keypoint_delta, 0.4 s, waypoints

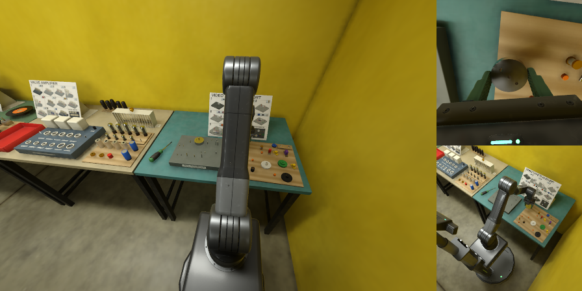R 155 625 677, 0 100 0, 100 0 6, 61. Base. Head 8 43. Camera 1529, 0 69 72, 100 0 0

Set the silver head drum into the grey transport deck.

R346456520517500475484500526 B500500500
